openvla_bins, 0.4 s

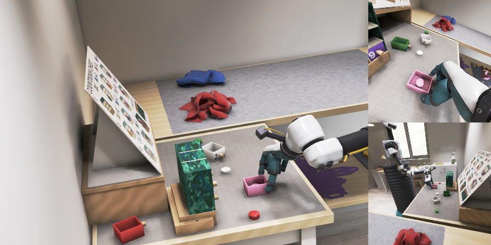R 221 160 1446, -23 91 34, -14 -38 92, 35, tips 15 12 125, 16 81 126, 6 44 74, -10 40 66, -21 39 60. Base. Camera 772, -11 -91 -40

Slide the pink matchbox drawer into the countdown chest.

128 128 128 128 128 128 36 128 139 126 128 116 126 128 128 125 128 128 125 128 128 126 128 128 128
